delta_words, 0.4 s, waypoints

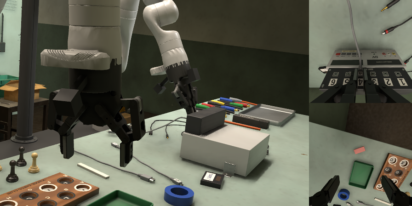R -67 190 524, 8 100 5, -96 7 27, 85. L 136 220 1055, 40 88 -24, 52 0 86, 10. Camera 340, 2 19 98, 99 -11 0

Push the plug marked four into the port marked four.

R right 0 L right 1 near 1 tipaway 0 close 10
